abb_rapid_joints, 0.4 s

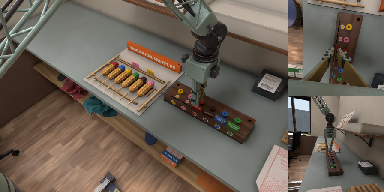R joints 20 51 88 0 41 -111, 856 -304 889, 1 0 -100, 100 0 1, 15. Torso joints 155. Camera 252 -576 1622, 48 47 -74, 65 -76 -7
MoveAbsJ [20.3,51.4,87.6,0.4,40.6,-110.8], vmax, fine, tool0;
g_MoveTo 15.0;
Set_torso [154.5];

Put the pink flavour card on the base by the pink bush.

MoveAbsJ [15.1,49.6,88.9,0.3,41.4,-105.6], vmax, fine, tool0;
